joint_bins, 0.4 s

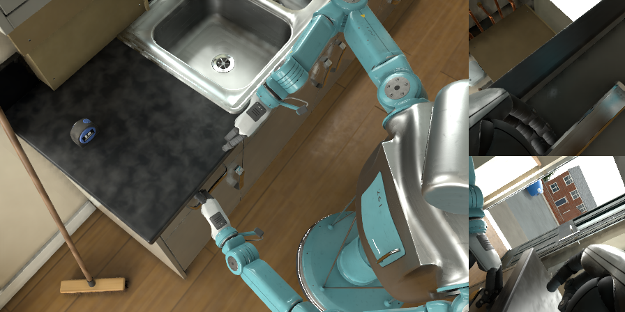R joints 65 84 -54 137 58 -42 15, 477 -257 993, 44 -2 -90, 65 69 31, 43, tips 15 7 121, 15 87 121, 6 43 74. L joints 63 4 -85 56 -151 -10 -152, 579 -165 797, 33 -62 -71, -35 62 -70, 32, tips 15 -23 124, 21 -70 126, 4 -70 125. Torso joints 247. Camera 542 221 1931, -6 -42 -91, -99 13 0

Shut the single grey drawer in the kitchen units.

128 128 128 128 128 128 128 116 128 128 128 128 128 128 128 128 128 113 161 150 193 124 158 114 126 128 130 128 128 126 128 128 125 128 128
